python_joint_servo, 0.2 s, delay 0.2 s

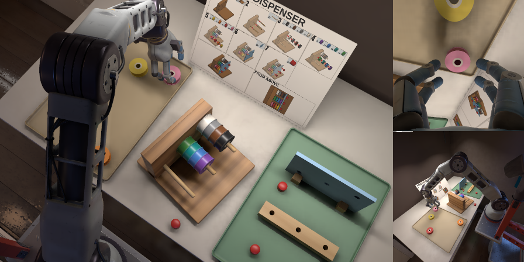R joints -22 40 92 -13 48 12, 885 187 65, 6 -16 -98, 95 32 1, 62, tips 19 -39 146, 18 39 146, -18 39 147, -18 -39 146. Torso joints 342. Base. Camera 414 -245 1124, 30 22 -93, 57 -82 -1
arm.servo_j([-0.383, 0.707, 1.611, -0.234, 0.839, 0.216])
arm.gripper.move(0.062)
arm.move_thumb(0.019, -0.039, 0.146)
arm.move_index(0.018, 0.039, 0.146)
arm.move_middle(-0.018, 0.039, 0.147)
arm.move_ring(-0.018, -0.039, 0.146)
torso.move(0.342)
base.move(0.000, 0.000, 0.000)

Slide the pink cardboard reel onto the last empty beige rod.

arm.servo_j([-0.385, 0.759, 1.630, -0.250, 0.771, 0.241])
arm.gripper.move(0.048)
arm.move_thumb(0.019, -0.033, 0.146)
arm.move_index(0.018, 0.031, 0.146)
arm.move_middle(-0.018, 0.031, 0.147)
arm.move_ring(-0.018, -0.031, 0.146)
